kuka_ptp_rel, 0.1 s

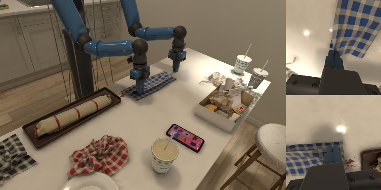R joints -18 20 87 -2 -101 18, 560 -67 987, 13 0 -99, -1 -100 0, 2. L joints 4 18 92 1 -102 -94, 565 245 988, 13 -1 -99, -99 0 -13, 3. Torso joints 809. Base. Camera 1043 -650 1560, -49 61 -63, 73 67 9

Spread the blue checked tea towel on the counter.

R: PTP_REL {A1 0.13, A2 0.50, A3 -1.22, A4 0.27, A5 0.13, A6 -0.01}
R: GRIP(3.7)
L: PTP_REL {A1 -0.03, A2 0.43, A3 -1.06, A4 -0.04, A5 0.08, A6 0.02}
L: GRIP(3.8)
